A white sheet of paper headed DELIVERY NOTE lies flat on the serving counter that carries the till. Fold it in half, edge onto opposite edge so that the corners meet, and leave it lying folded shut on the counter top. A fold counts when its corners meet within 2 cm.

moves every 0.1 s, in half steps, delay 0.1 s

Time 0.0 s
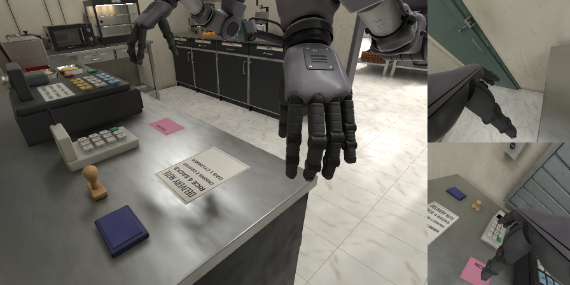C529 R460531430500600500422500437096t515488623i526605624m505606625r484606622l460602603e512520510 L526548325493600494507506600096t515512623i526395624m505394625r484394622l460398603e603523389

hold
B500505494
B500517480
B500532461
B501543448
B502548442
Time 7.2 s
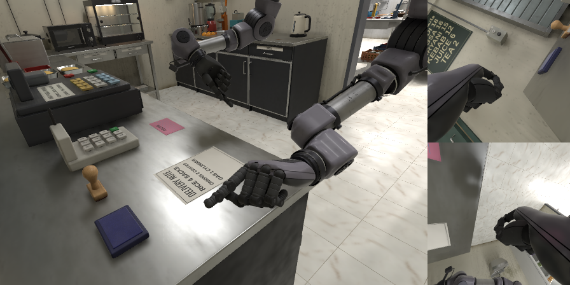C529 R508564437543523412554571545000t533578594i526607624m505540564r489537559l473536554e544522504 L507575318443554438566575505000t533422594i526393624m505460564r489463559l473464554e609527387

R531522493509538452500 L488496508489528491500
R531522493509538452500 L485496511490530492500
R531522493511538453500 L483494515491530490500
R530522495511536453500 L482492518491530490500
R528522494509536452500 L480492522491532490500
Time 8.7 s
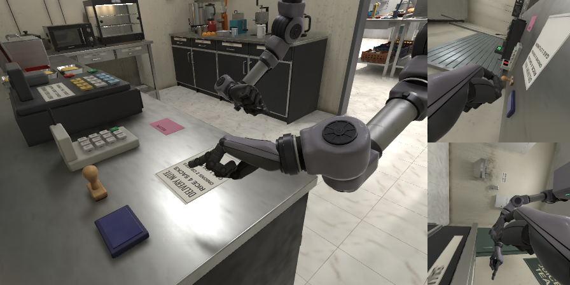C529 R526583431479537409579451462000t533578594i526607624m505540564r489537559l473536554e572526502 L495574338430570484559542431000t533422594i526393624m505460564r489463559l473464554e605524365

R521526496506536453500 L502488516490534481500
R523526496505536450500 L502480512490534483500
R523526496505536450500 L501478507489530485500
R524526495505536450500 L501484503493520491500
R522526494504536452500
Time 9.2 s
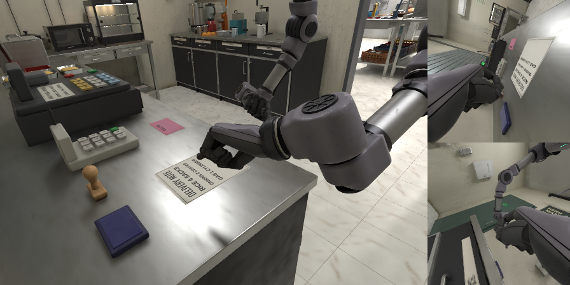C529 R531590430472553420534427440000t533578594i526607624m505540564r489537559l473536554e585526500 L496570341438578493544527414000t533422594i526393624m505460564r489463559l473464554e601521358

R524524495503536451500
R524522495502536453500
R522522494502538453500 L498498499500500500500
R520518493500534457500
R514510497500522474500
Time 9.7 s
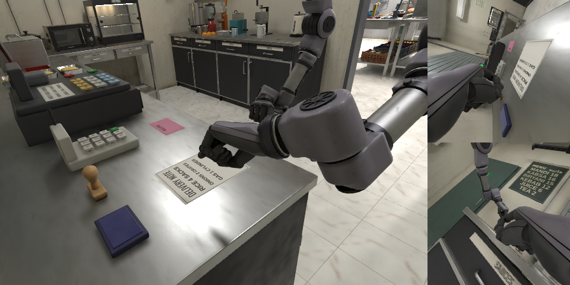C529 R537597429473566430481425437000t533578594i526607624m505540564r489537559l473536554e598523495 L496570341439579494543528414000t533422594i526393624m505460564r489463559l473464554e601521357

R504504500
hold
hold
R501502498500500500500 L500502500
R500512500e502512501 L500512500e500512500
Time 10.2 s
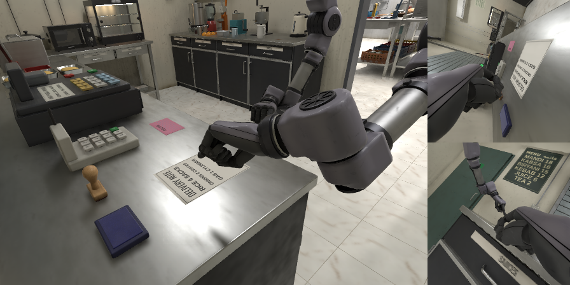C529 R538597429473567431476426438000t533578594i526607624m505540564r489537559l473536554e599523494 L496570342438579494543528414000t533422594i526393624m505460564r489463559l473464554e601521357

R500528500e502528501 L500528500e500530500
R500544500e500542500 L502544501e500542500
R502550501e496546498 L502550501e497544501
R500548500e496546498 L500550500e497542501
R498536499e504540502 L497538501e498540499
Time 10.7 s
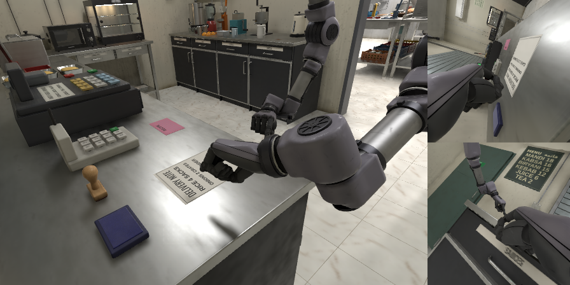C529 R538608429473567431476426438000t533578594i526607624m505540564r489537559l473536554e599533494 L496581342438579494543528414000t533422594i526393624m505460564r489463559l473464554e601530357

R498522499e507528503 L500522500e503532499
hold
hold
hold
hold
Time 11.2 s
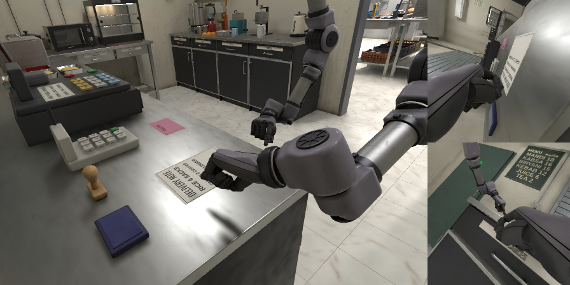C529 R538611429473567431476426438000t533578594i526607624m505540564r489537559l473536554e600536494 L496584342438579494543528414000t533422594i526393624m505460564r489463559l473464554e601534357

L497504501
R494504493497500501500 L488522502496502494500
R487508488495500502500 L481540503493504491500
R481510484492500503500 L484544502494502493500
R483510482492500503500 L493542501
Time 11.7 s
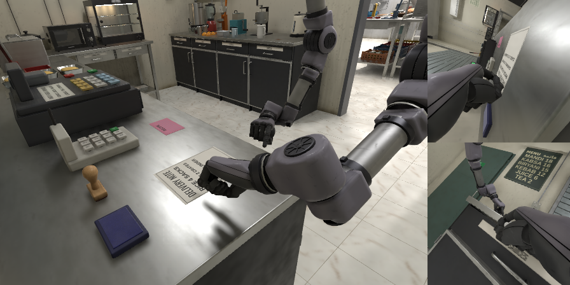C529 R536612427472564428477423440000t533578594i526607624m505540564r489537559l473536554e596538492 L493590342442581493543523413000t533422594i526393624m505460564r489463559l473464554e595533357

R485510483492500503500 L502538501498500499500
R485510483493500501500 L504530502
R483510482492500503500 L514522512i500498498
R486510486493500501500 L529520525499502497500i500499499
R493506495 L543518537497504497500i500500499
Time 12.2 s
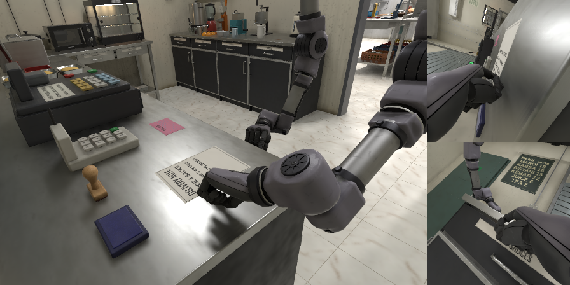C529 R531614422470558424479418446000t533578594i526607624m505540564r489537559l473536554e586540486 L495595343440580494543525413000t533422594i527388622m505460564r489463559l473464554e596533359

R500502500500500500500 L552518541495506496500i500500498
L559516546495506496500
L560514548495506496500i500505499
L560512548496506498500i500504499
L559512546496508498500i499509502
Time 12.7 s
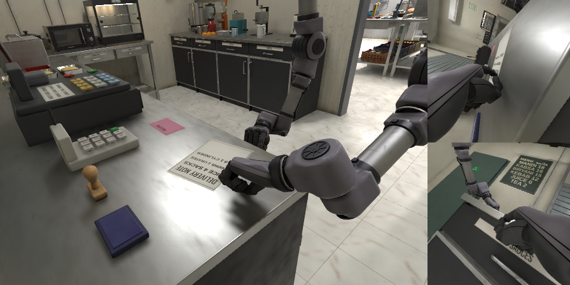C529 R531614421470558424479418446000t533578594i526607624m505540564r489537559l473536554e585540485 L507596354441580495539524411000t532421594i527385617m505460564r489463559l473464554e610539366

L557512545i499506503
L554510542497506497500i499506503
L549508539497506497500t500501501i499507503
L539506531496506498500i499507504
L525506519t500501501i499507504
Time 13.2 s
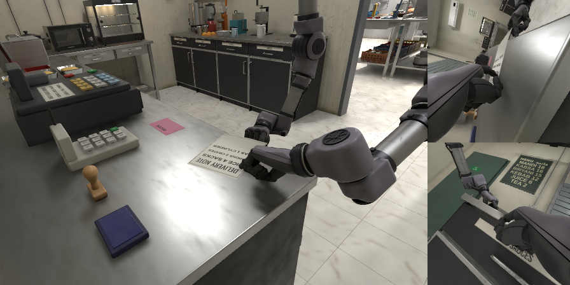C529 R531614421470558424479418446000t533578594i526607624m505540564r489537559l473536554e585540485 L519595363441581498536524410000t533422594i527387619m505460564r489463559l473464554e622540371

Li499507503
L507508503t500499500i499507503
Lt500499500i499508503
hold
Li499507503
R503502503
Li499508503
hold
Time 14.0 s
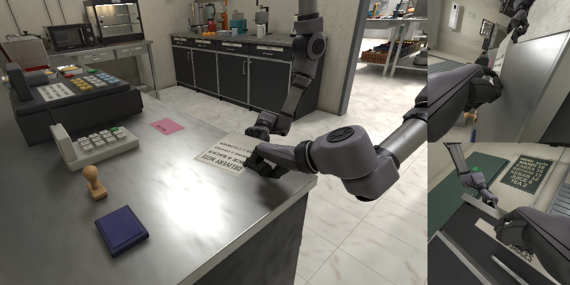C529 R531615422470558424479418446000t533578594i526607624m505540564r489537559l473536554e585540486 L520595364440580499535525410000t533422595i527388620m505460564r489463559l473464554e623540372

Li499509504
hold
Li499510504
R502500501 L504510502i499509503
hold
hold
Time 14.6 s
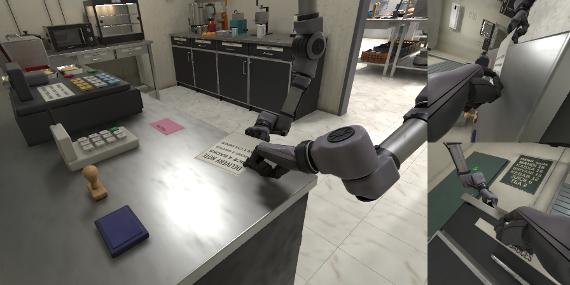C529 R531615422470558424479418446000t533578594i526607624m505540564r489537559l473536554e585540486 L520595364440580499535525410000t533422595i527389621m505460564r489463559l473464554e623540372

Li499510503
hold
Li499511503
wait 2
R485494515500492500500 L511510505
R464486535500484500500 L519510512
R461464538504484502500 L518510514
R480440522508490501500 Li499509503
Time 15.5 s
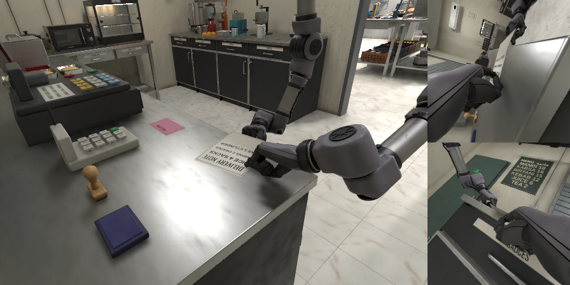C529 R526612426475558422483418445000t533578594i526607624m505540564r489537559l473536554e582541491 L521595366440580499535525410000t533422595i526392621m505460564r489463559l473464554e626540373

R498426506516492502500 Li499508503
R493420497524490505500
R478426491527490509500 Li499507502
R467430480527490513500
R459438468528488516500 Li499506502
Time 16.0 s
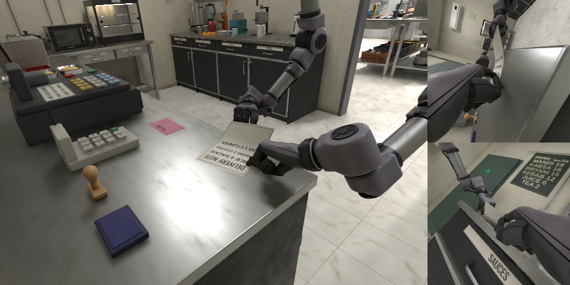C529 R522594426479571433492430429000t533578594i526607624m505540564r489537559l473536554e593537503 L522594366440580499535525410000t533422595i526392622m505460564r489463559l473464554e626540373

R456450460527486518500 Li499506502
R452462454527486520500 Li499505502
R450474454528486520500
R451484452528486522500
R454492453525488523500
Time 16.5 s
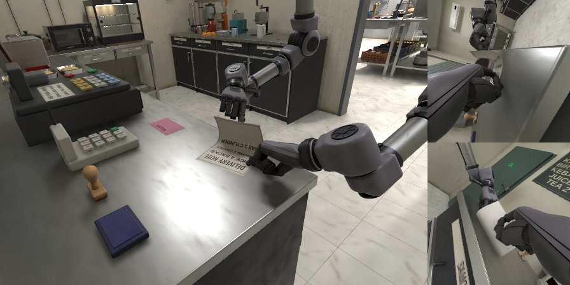C529 R509584416472583451512452413000t533578594i526607624m505540564r489537559l473536554e581540498 L522595366440580499535525410000t533422595i526391622m505460564r489463559l473464554e626540373

R460498455524488527500 Li499506502
R463502459522488526500
R472504469519490523500 Li499506502
R480506479514492519500 Li499506502
R491506490509494510500
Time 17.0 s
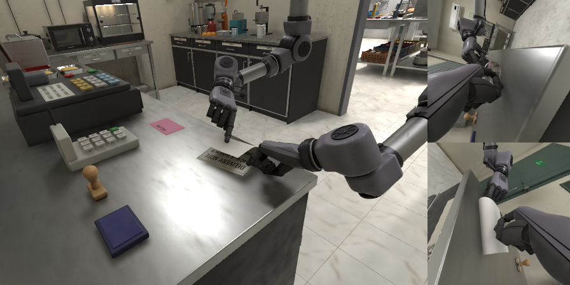C529 R498584405458583464529475408000t533578594i526607624m505540564r489537559l473536554e573541488 L522595366440580499535525410000t533422595i526390621m505460564r489463559l473464554e626540373

hold
hold
hold
hold
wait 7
Li499507502
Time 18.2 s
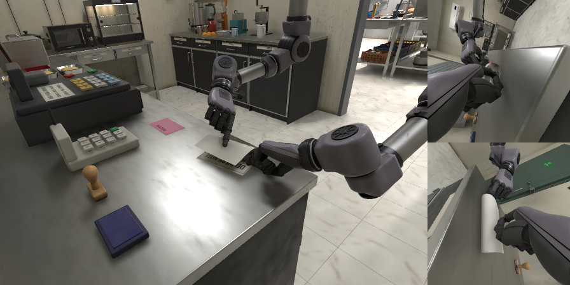C529 R497584405456583465532478408000t533578594i526607624m505540564r489537559l473536554e573542487 L522595366441580499535525410000t533422595i527389621m505460564r489463559l473464554e626540373

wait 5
Li499508503
L504510502
hold
hold
hold
hold
Li499508503
hold
hold
Li499509503
hold
hold
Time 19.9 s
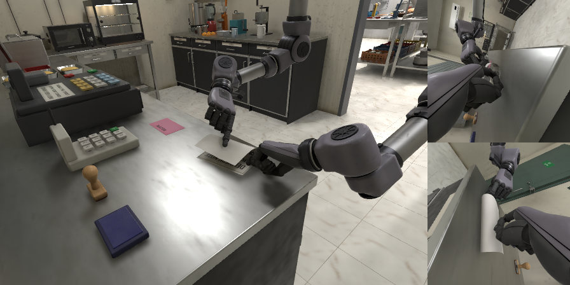C529 R497584405456583465532478408000t533578594i526607624m505540564r489537559l473536554e573542487 L522595366440580499535525410000t533422595i526390621m505460564r489463559l473464554e626540373

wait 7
Li499509502
hold
hold
Li499510503
hold
Li499511503
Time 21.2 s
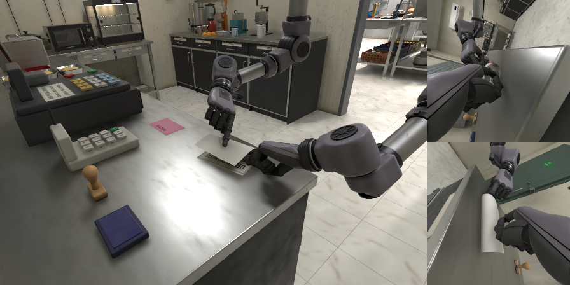C529 R497584405456583465532478408000t533578594i526607624m505540564r489537559l473536554e573542487 L522595366440580499535525410000t533422595i526390621m505460564r489463559l473464554e626540373

hold
Li499511504
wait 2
R507502494 Li499510503
R513502488
R519504486 Li499509503
R519504486
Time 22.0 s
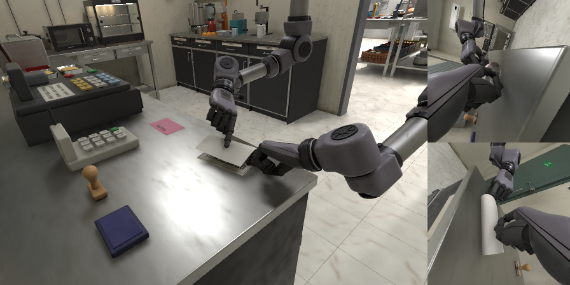C529 R499585403456583465532478408000t533578594i526607624m505540564r489537559l473536554e575541485 L522595366440580499535525410000t533422595i526390621m505460564r489463559l473464554e626540373

R511508489
R501512492
hold
R500504500
Li499509503
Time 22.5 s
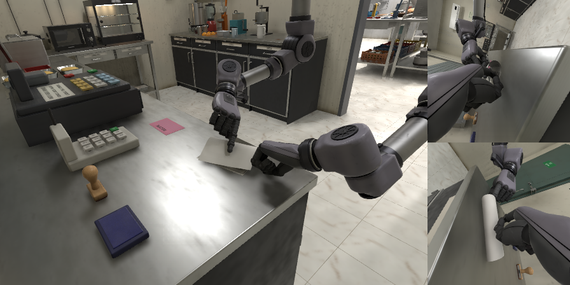C529 R500587401456583465532478408000t533578594i526607624m505540564r489537559l473536554e575541483 L522595366440580499535525410000t533422595i526390621m505460564r489463559l473464554e626540373

hold
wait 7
R497500503
R493502506
R491502507
R493502508
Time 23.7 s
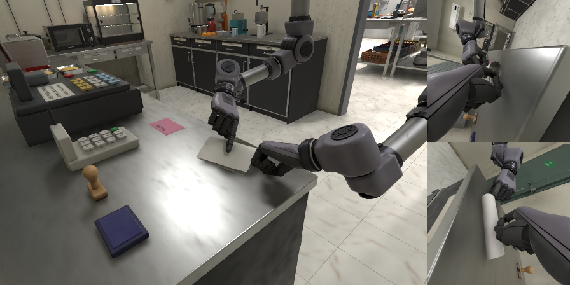C529 R499587402456583465532478408000t533578594i526607624m505540564r489537559l473536554e574541484 L522595366440580499535525410000t533422595i526390621m505460564r489463559l473464554e626540373

R496502505
R499502502
hold
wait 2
R500506500
R500514500
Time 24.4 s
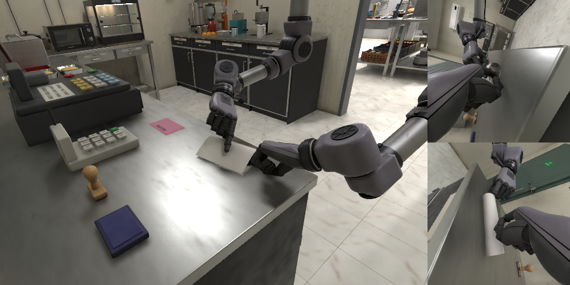C529 R498587402456583465532478408000t533578594i526607624m505540564r489537559l473536554e573542484 L522595366440580499535525410000t533422595i526390621m505460564r489463559l473464554e626540373

R501524503
R505530504
R505532504
R505528504 L504508502
R503518503 L502496501
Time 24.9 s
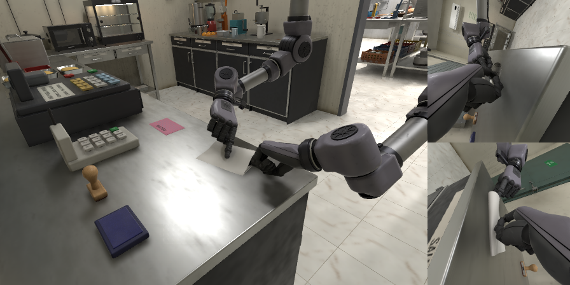C529 R498594403456583465532477408000t533578594i526607624m505540564r489537559l473536554e573541484 L522595366440580499535525410000t533422595i526390621m505460564r489463559l473464554e626540373

Ri500502498 L504484500
R504510500502500501500i500502498 L519478490494502498500
Ri500501498 L532476485496504498500i500499499
L535468499498506499500i501493498
Ri500500498 L520458525500506500500i501492498
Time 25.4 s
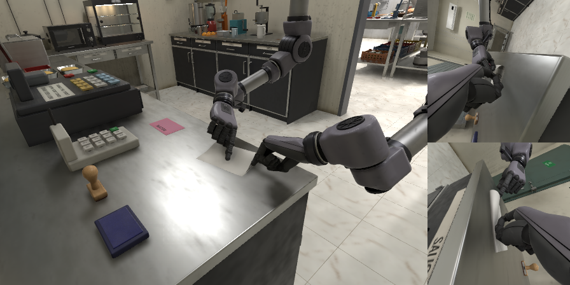C529 R499595403456582464531476408000t533578594i527612621m505540564r489537559l473536554e573542484 L526590364441581498534522408000t533422595i526397623m505460564r489463559l473464554e631540371

Ri500498498 L490466556500506500500
L458484571500506500500i500498499
Ri500497500 L447508565502506501500
Rt499499500i500496501 L452528548
R502502501i499495502 L472538527500502500500
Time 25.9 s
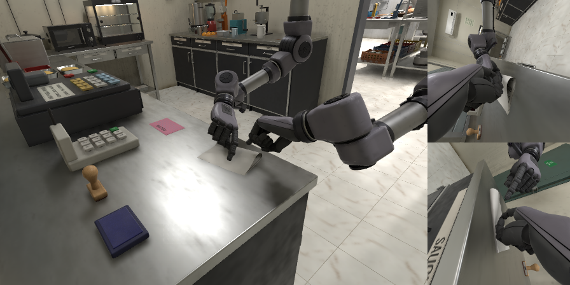C529 R499595403456583464531477408000t533578594i527612618m505540564r489537559l473536554e573542484 L520586379441581501529522407000t533422595i526390621m505460564r489463559l473464554e624541381

Ri499495503 L487538512
Rt500500501 L497538503
Ri499495503 L500528500
Ri499494503 L503502499
Ri500496502 L511480494
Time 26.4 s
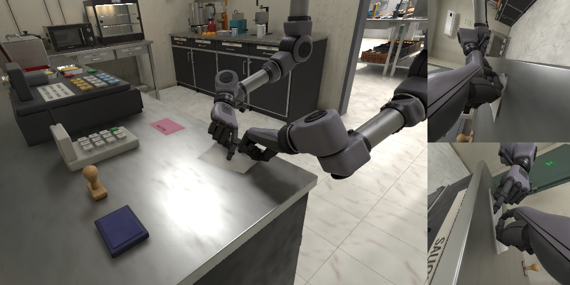C529 R499595403456582464532476408000t532578595i527610620m505540564r489537559l473536554e573541484 L517594381441581502528523407000t533422595i527389621m505460564r489463559l473464554e621541383

Ri500495502 L532480479
L550492467
L544512472
Ri499495503 L522522488
R499500502 L505522498
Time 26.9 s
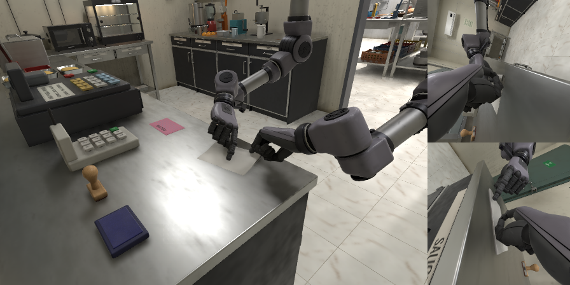C529 R499595403457582464532476408000t532578595i526609621m505540564r489537559l473536554e573542484 L525593376441581502528522407000t533422595i526390621m505460564r489463559l473464554e628541379

R501492503i500497502 L503518499
R507480509
R511472526i500500499 Li500504501
R501480561i500503499 Li499505502
R484494591i500503499 L501508503
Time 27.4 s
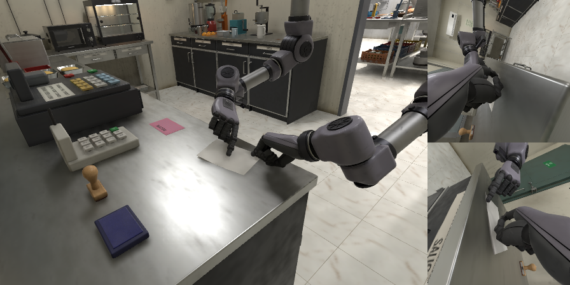C529 R500590406456583465532477408000t532578595i526607622m505540564r489537559l473536554e575541490 L525595375441581503528524407000t533422595i527386620m505460564r489463559l473464554e628541379

R477512582i500502499
R483526553 Li499506503
R492530520 Li499507503
R498526506 Li499508503
R500514500 Li499508503
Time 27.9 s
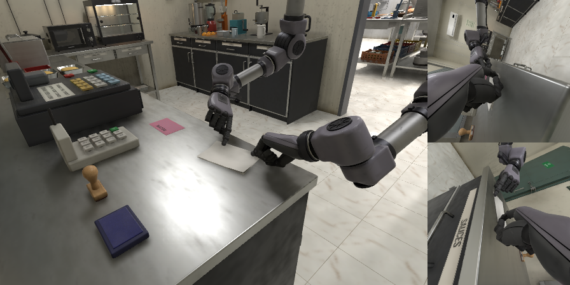C529 R496595421456583464532477408000t532578595i527611621m505540564r489537559l473536554e572540499 L525595376441581503528524407000t533422595i527386620m505460564r489463559l473464554e628541378

Li499509503
Li499509503
Li499510503
Ri500497501 L503506499
R503502499i500497502 L503494499i499511504
R503498499i500496502 L503480497496500498500
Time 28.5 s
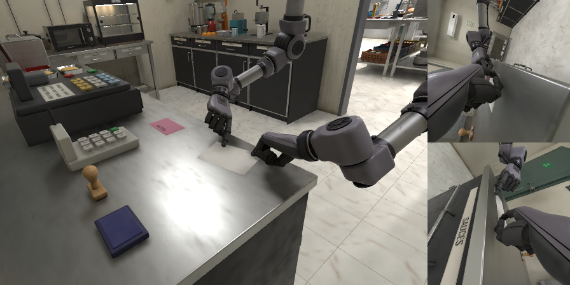C529 R496595421456582464532476408000t532578595i527612620m505540564r489537559l473536554e572541499 L525594376441581503528524407000t533422595i526391621m505460564r489463559l473464554e628541379

R503490499 L510462491500502500500
R500478500i500496501 L519448484506504502500i500499500
R493456506496500498500 L534442475507504503500i501494498
R484438513491500496500i500501499 L545446469509502504500i501493498
R469434524487500495500i500502499 L552454467510500502500
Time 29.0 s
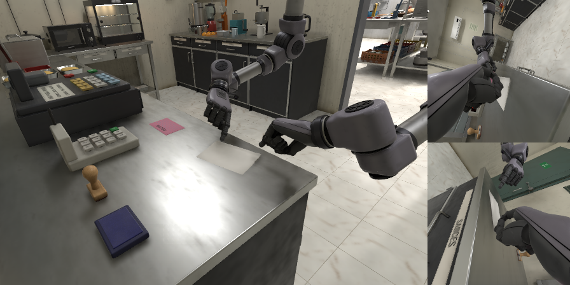C529 R495586422457582462531474409000t532578595i526608622m505540564r489537559l473536554e571540503 L532582371440579508526528408000t533422595i526392622m505460564r489463559l473464554e636539372

R457440532486500497500 L557462467510500502500i500498499
R448454537486500497500i500501500 L555468466507500503500
R447464539486500497500 L551474469506500502500
R466480525 L532486481
R488494508498500499500
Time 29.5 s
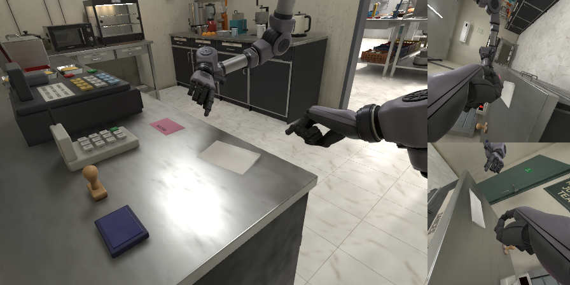C529 R483574430460579453530463412000t532578595i526610621m505540564r489537559l473536554e560537511 L545574364439578512525534410000t533422595i526390621m505460564r489463559l473464554e650533362

hold
hold
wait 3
R498500499
hold
hold
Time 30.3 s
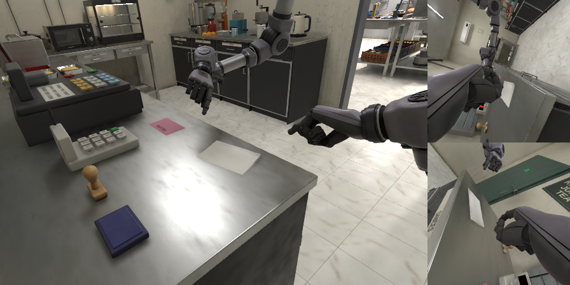C529 R483575430460579453530463412000t532578595i526610621m505540564r489537559l473536554e560537511 L545574363439578512525534409000t533422595i526390621m505460564r489463559l473464554e650533362

hold
hold
hold
hold
hold
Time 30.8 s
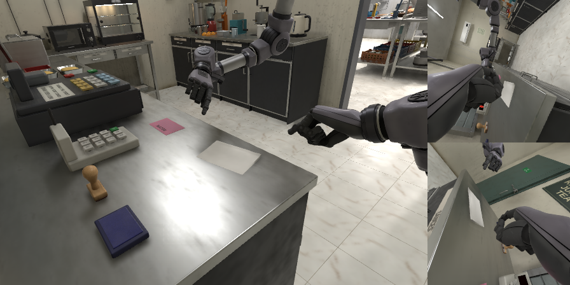C529 R483575430460579453530463412000t532578595i526610621m505540564r489537559l473536554e560537511 L545574363439578512525534409000t533422595i526390621m505460564r489463559l473464554e650533362

hold
hold
hold
hold
hold
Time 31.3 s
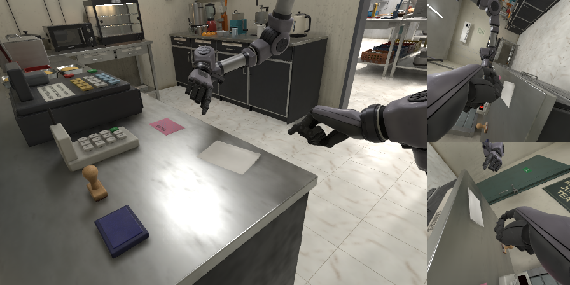C529 R483575430460579453530463412000t532578595i526610621m505540564r489537559l473536554e560537511 L545574363439578512525534409000t533422595i526390621m505460564r489463559l473464554e650533362

done
